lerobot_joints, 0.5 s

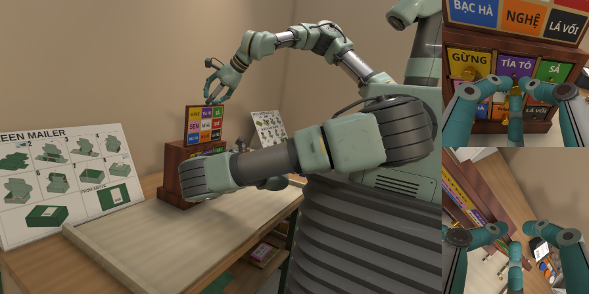R joints 131 12 -118 94 109 -73 163, 614 -27 387, 65 0 -76, 38 -87 32, 21, tips 0 -19 146, 17 9 146, -16 9 147. L joints 65 18 -104 120 16 -122 -91, 545 -1 181, 99 -13 -8, -5 -76 65, 11, tips 0 13 146, 11 -6 146, -13 -7 146. Torso joints 373. Base. Camera 15 739 456, 56 -80 -24, -80 -59 9
{"right_j1.pos": 131.3, "right_j2.pos": 11.6, "right_j3.pos": -118.5, "right_j4.pos": 93.5, "right_j5.pos": 108.9, "right_j6.pos": -72.5, "right_j7.pos": 162.6, "right_grip.pos": 15, "right_thumb_x.pos": 0.0, "right_thumb_y.pos": -18.5, "right_thumb_z.pos": 146.1, "right_index_x.pos": 16.6, "right_index_y.pos": 9.2, "right_index_z.pos": 146.2, "right_middle_x.pos": -16.3, "right_middle_y.pos": 9.3, "right_middle_z.pos": 146.7, "left_j1.pos": 65.4, "left_j2.pos": 17.9, "left_j3.pos": -103.5, "left_j4.pos": 119.8, "left_j5.pos": 16.1, "left_j6.pos": -121.9, "left_j7.pos": -90.9, "left_grip.pos": 8, "left_thumb_x.pos": 0.0, "left_thumb_y.pos": 12.7, "left_thumb_z.pos": 145.8, "left_index_x.pos": 11.0, "left_index_y.pos": -5.9, "left_index_z.pos": 145.9, "left_middle_x.pos": -13.1, "left_middle_y.pos": -7.2, "left_middle_z.pos": 146.5, "t1.pos": 373.0, "forward.pos": 0.0, "left.pos": 0.0, "turn_left.pos": 0.0}

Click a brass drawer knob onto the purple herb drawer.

{"right_j1.pos": 130.5, "right_j2.pos": 11.4, "right_j3.pos": -118.8, "right_j4.pos": 93.5, "right_j5.pos": 108.6, "right_j6.pos": -72.2, "right_j7.pos": 162.6, "right_grip.pos": 24, "right_thumb_x.pos": 0.0, "right_thumb_y.pos": -28.7, "right_thumb_z.pos": 149.3, "right_index_x.pos": 17.0, "right_index_y.pos": 9.2, "right_index_z.pos": 146.3, "right_middle_x.pos": -24.8, "right_middle_y.pos": 9.2, "right_middle_z.pos": 148.6, "left_j1.pos": 65.4, "left_j2.pos": 16.9, "left_j3.pos": -104.9, "left_j4.pos": 116.4, "left_j5.pos": 13.4, "left_j6.pos": -121.1, "left_j7.pos": -90.2, "left_grip.pos": 0, "left_thumb_x.pos": 0.0, "left_thumb_y.pos": 0.9, "left_thumb_z.pos": 140.0, "left_index_x.pos": -3.8, "left_index_y.pos": 2.1, "left_index_z.pos": 137.0, "left_middle_x.pos": 3.9, "left_middle_y.pos": 2.2, "left_middle_z.pos": 136.4, "t1.pos": 372.8, "forward.pos": 0.0, "left.pos": -0.1, "turn_left.pos": 0.0}
